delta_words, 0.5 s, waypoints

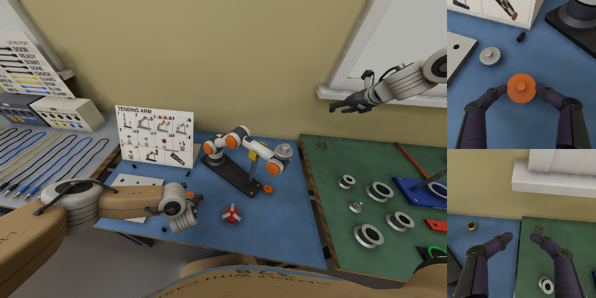R 451 325 507, 7 75 65, 99 0 -11, 29, tips 0 -23 146, 0 23 147. L -155 638 294, -16 77 62, 97 0 24, 44, tips 0 31 146, 0 -30 146. Base. Head -9 47. Camera 663, 0 73 68, 100 0 0

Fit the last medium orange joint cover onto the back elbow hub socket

R right 0 open 1t500500500i500500500 L left 1 up 19 tipaway 0 close 15t500488497i500520495 B500500500
